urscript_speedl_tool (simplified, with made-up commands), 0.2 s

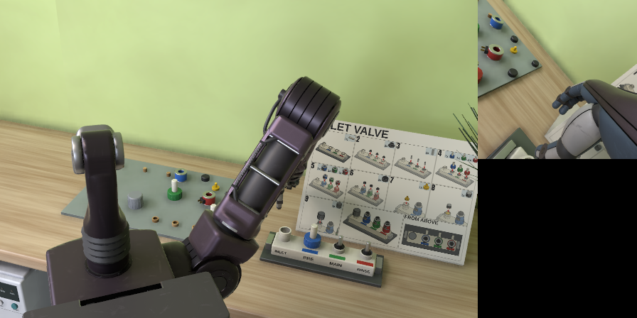R 133 738 1079, 0 100 2, 6 -2 100, 52, tips 13 7 105, 20 71 105, 5 72 105, -8 34 55, -18 32 50. Base. Camera 877, 2 51 86, 100 -5 0

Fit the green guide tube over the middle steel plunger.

speedl(in_tool([0.211, 0.117, 0.003, -0.01, 0.00, -0.22]), a=5)
rq_move(89)
set_thumb([0.000, 0.000, 0.000])
set_index([0.000, 0.000, 0.000])
set_middle([0.000, 0.000, 0.000])
set_ring([0.000, 0.000, 0.000])
set_little([0.000, 0.000, 0.000])
set_base([0.000, 0.000, 0.00])
